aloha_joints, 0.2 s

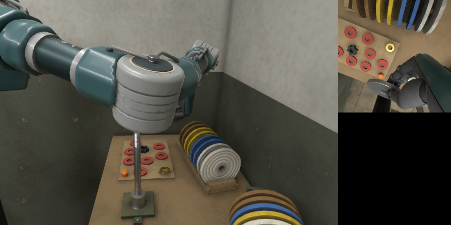R joints 67 54 -68 97 100 -93 81, 459 -140 275, -62 59 -52, 46 -26 -85, 2, tips 15 38 124, 24 55 126, 7 55 125, -10 42 56, -22 42 51. Torso joints 776. Base. Camera 135 -718 527, 48 80 -36, 86 -50 4
[1.177, 0.935, -1.183, 1.696, 1.739, -1.616, 1.408, 0.02, 0.015, 0.038, 0.124, 0.024, 0.055, 0.126, 0.007, 0.055, 0.125, -0.010, 0.042, 0.056, -0.022, 0.042, 0.051, 0.776, 0.000, 0.000, 0.000]

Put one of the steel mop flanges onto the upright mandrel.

[1.092, 1.121, -1.144, 1.684, 1.991, -1.615, 1.458, 0.00, 0.019, 0.063, 0.113, 0.021, 0.042, 0.120, 0.006, 0.043, 0.119, -0.010, 0.042, 0.057, -0.021, 0.042, 0.051, 0.776, 0.000, 0.000, 0.000]
